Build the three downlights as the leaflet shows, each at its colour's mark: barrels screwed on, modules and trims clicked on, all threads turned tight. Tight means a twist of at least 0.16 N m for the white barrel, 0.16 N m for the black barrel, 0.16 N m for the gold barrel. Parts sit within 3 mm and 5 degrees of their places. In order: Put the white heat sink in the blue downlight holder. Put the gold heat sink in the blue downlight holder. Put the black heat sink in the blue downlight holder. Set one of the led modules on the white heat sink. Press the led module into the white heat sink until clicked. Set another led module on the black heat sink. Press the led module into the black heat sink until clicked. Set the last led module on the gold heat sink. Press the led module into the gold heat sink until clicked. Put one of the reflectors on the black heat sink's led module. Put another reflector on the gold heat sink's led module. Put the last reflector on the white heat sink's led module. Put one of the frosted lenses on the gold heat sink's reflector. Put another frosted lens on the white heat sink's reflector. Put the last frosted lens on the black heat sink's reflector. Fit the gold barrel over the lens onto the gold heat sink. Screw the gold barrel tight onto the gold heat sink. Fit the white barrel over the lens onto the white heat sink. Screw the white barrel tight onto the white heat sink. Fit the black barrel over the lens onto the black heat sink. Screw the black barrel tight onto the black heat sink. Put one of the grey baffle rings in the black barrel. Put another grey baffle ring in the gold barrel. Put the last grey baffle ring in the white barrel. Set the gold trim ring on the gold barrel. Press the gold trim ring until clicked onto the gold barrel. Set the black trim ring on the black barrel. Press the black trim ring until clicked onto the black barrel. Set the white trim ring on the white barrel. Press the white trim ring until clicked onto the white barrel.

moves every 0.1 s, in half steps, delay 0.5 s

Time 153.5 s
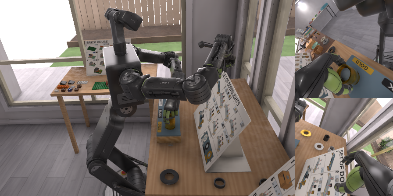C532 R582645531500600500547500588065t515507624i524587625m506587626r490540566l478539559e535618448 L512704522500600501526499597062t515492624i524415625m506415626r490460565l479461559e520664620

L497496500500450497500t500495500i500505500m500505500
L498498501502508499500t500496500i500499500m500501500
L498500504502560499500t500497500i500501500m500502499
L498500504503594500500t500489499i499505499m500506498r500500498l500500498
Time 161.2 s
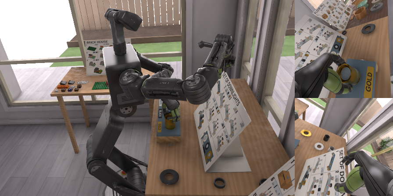C532 R582645531500600500547500588065t515507624i524587625m506587626r490540566l478539559e535618448 L512705522500600500429500571055t515488624i524418626m506418625r490460566l479461560e513680610

L494498500498604501500t501482497i499513498m500511497
L496496501500600503500t501481496i499513498m500512497r500500497l501500497
L494496502500600503500t501481497r500500497
L494496502498604504500t501480497m500511498l500500497
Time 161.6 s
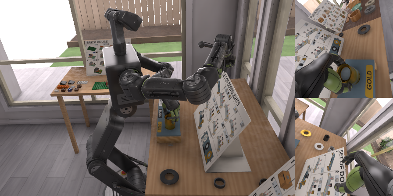C532 R582645531500600500547500588065t515507624i524587625m506587626r490540566l478539559e535618448 L512705522500600501463499593053t515486625i524417626m506419625r490460566l479461560e516672619

L496496501500610503500r500500497
L494496500500614503500e517478406
L494496500500614503500t502480497i499511499m501509498l500500498
L494494500498602501500t501490499i500505500m500504499l500500499
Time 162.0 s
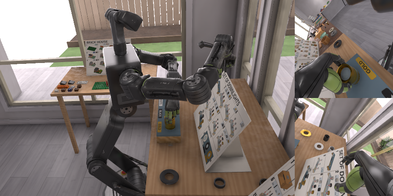C532 R582645531500600500547500588065t515507624i524587625m506587626r490540566l478539559e535618448 L513705522501600501537499593051t515486624i524419625m506421625r491460562l480461556e522662617

L493494501498582501500t500499500i500499500m500499500r500500501l500500501
L494496502500536500500t499502500i500497500m500497500
L497498503502480499500t499504500i500495500m500495500e502498514
L498500504502432499500t500504500i500494500m500494500r500500502l500500502
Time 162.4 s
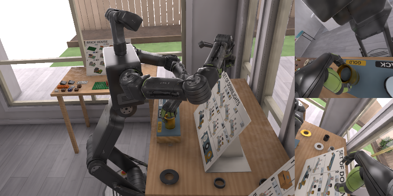C532 R582645531500600500547500588065t515507624i524587625m506587626r490540566l478539559e535618448 L513705522500600501592500538051t514486624i524420625m505422625r491460559l479461554e525658598

L498500504499404498500t501503500i499497500m500496500l500500503
L500500503499390498500m501498500r500500502e493518596
L501500502500386497500t501500500r500500502l500499503
L500498500500388497500t500499500l500500502
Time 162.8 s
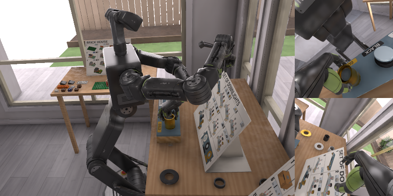C532 R582645531500600500547500588065t515507624i524587625m506587626r490540566l478539559e535618448 L512705522500600500600500496055t514489624i524418625m505420625r491460560l479461554e525656592

L497498500499394498500r499500502
L497500500497400497500l500500501e471546546
L498500501497400497500r500500502e454590524
L500500503499396498500e457588503
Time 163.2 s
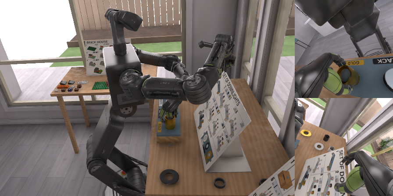C532 R582645531500600500547500588065t515507624i524587625m506587626r490540566l478539559e535618448 L512705522500600501578499562063t515493624i523414625m506415625r491460562l479461557e524659610

L500498503500390497500r500499501
L498498501499392496500t500495500i500505500m500505500r500499501
L497496500499406496500
L498498501500428497500i500505500m500505500
